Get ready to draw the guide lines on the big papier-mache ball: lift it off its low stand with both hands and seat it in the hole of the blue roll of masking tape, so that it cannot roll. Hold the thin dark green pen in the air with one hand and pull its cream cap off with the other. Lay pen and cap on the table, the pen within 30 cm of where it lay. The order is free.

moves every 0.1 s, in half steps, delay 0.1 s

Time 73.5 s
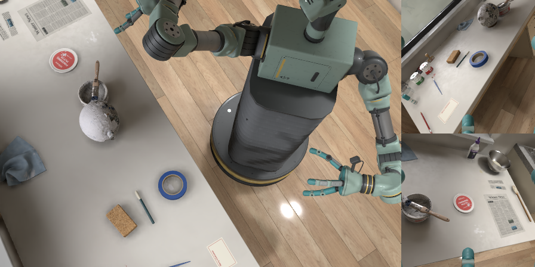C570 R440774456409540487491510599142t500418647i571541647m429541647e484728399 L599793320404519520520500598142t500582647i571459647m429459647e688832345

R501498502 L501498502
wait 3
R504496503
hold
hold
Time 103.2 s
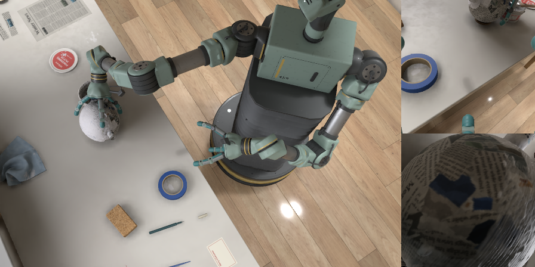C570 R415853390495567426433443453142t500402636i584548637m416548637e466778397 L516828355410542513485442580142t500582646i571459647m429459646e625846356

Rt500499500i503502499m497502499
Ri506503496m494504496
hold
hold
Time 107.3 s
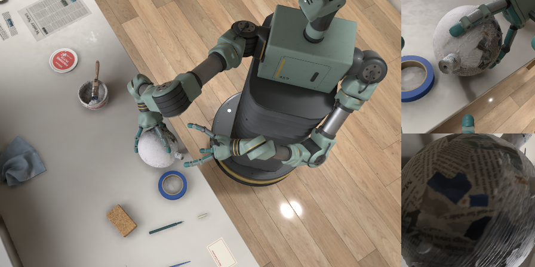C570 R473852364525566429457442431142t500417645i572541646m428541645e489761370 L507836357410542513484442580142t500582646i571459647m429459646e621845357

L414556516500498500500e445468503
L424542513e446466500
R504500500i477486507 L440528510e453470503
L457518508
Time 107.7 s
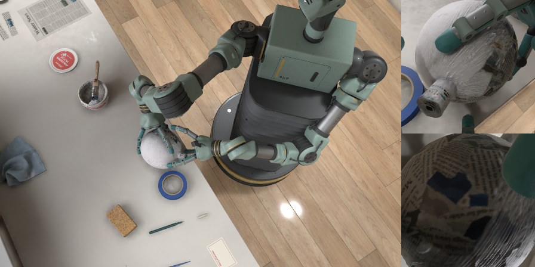C570 R475852363526566430459442430142t500417645i572541646m428541645e490761369 L492847359410543513484442580142t500582646i571459647m429459646e612840357

L476510505
hold
Rt501513504m520487506
hold
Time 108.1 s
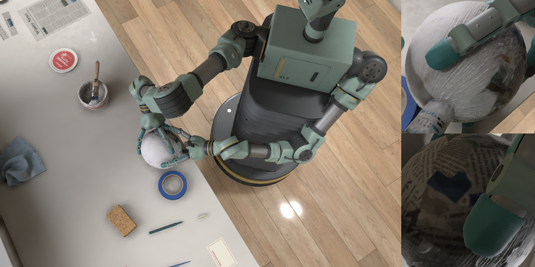C570 R475852363526566430459442430142t500417645i572540646m428541645e491761369 L486850360410543512483442580142t500582646i571459647m429459646e608838358

hold
Lt500492500i494504500m507504500
Lt500487500i490506500m511506500
Lt500488500i491506499m511506500
Li500500499m499499500
Lt500499502i493504503m509505503
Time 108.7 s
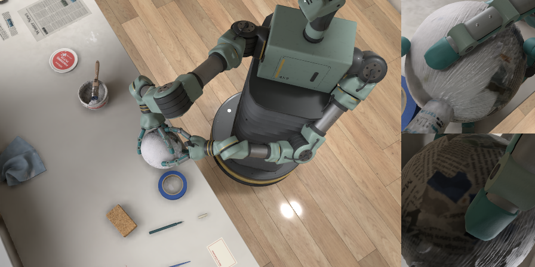C570 R475852363526566430459442430142t500417645i572541646m428540645e491761369 L486850360410543512483442580132t500572646i565463646m435462645e608838358

Lt500492504i483509505m519511505
Lt500485504i474515505m528517504
Rt501513503i476486506m522490506 Li476513504m526515503
Rt501512503
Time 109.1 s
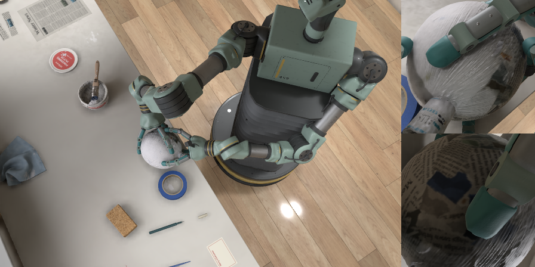C570 R475853363527566430459442430142t500418645i572541646m427539645e490761369 L486850359410543512483442580129t500572648i563464648m436464647e608838358

Rt501512503 Li477511503
Rt501512503
Rt501512503m523491506
Rt501512503
Rt501512504
R504490498t501512504 L500490500
R503472496t501512504m523491506 L501472497e495478480
R505450487t501512503 L504452489500498500500e497462466
R513434471t501513503m523492506 L510436475
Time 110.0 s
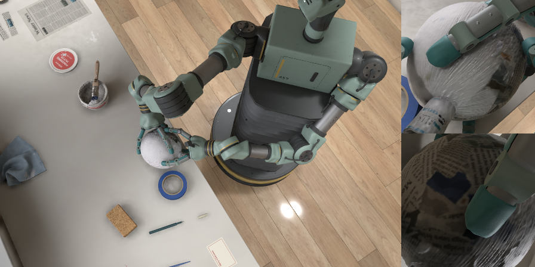C570 R475851362527566430458442430142t500417645i572540646m428540645e491760369 L486848359410542512483442580129t500572648i563464648m436464647e608837358

R521436452498500501500t501513504 L520436454
R531454429t502513504 L530456429
R536474411t502513504 L534476412
R539490398t502513504m523493506 L538490401
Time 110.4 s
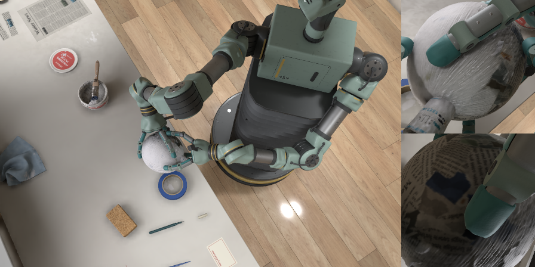C570 R477842355527566430459442430142t500417645i572540646m428540645e499752366 L489839352410542512483442580129t500572648i563464648m436464647e610830350

R540498395t502513504 L539498398
R540504400t502513504 L538506401
R535514413t502514504 L533516414i477512503m526513503
R524530441t502514504m522492506 L523532444
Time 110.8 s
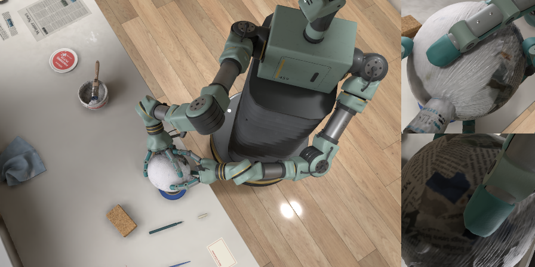C570 R484842336527566430459442430142t500417645i572540646m429540646e515756356 L496840333410542512483442579129t500572648i563464648m436464647e616826343

R513540469t502514504e520550481 L514540471
R506538490t502514504m521491506e503540492 L505538493e494520514
R502526499t502514504e500526496 L501526502
Rt502514504e501516497 L502514504
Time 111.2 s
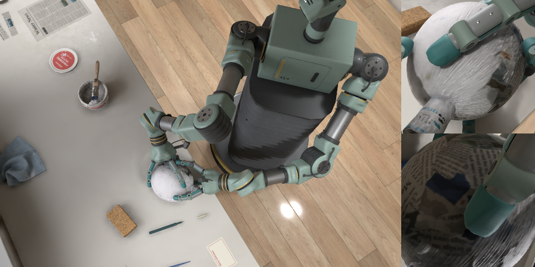C570 R487849330527566430459442430142t500417645i572540646m430541646e520763352 L498846327410543512483442579129t500572648i563464648m436464647e617827343

Rt502514504m519490505
R504502500t502514504m519488505
Rt502514504i476488506
R503502501t502514504m518488505
R501496502500500500500t502514504m518487506 L503498501500500500500
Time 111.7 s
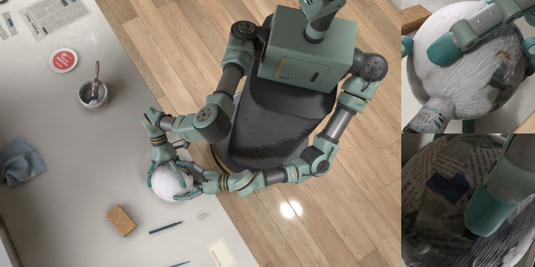C570 R487849330526565429459441430142t500417645i572540646m430542646e520764352 L498847327410542512483442579129t500572648i564465648m437465647e617828344

Rt503514504
Rt503514504 Li475510503m524512503
Rt503514504
R503496501500500500500t503514504m518487506 L504496503
Rt503514504
Rt503514504
